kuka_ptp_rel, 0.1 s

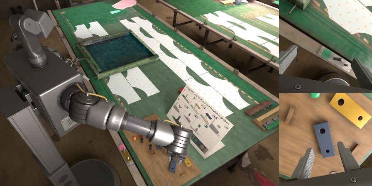R joints 65 58 -116 79 -41 -5 -94, 409 -520 830, 0 0 -100, 43 -90 0, 48. L joints 54 77 -101 114 -13 -25 -73, 429 427 940, 50 -18 -85, 0 -98 20, 110. Torso joints 915. Base. Camera -140 -758 1960, 51 50 -70, 69 -72 -1

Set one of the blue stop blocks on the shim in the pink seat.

R: PTP_REL {A1 -1.20, A2 -0.92, A3 0.01, A4 -1.63, A5 1.04, A6 0.42, A7 -0.31}
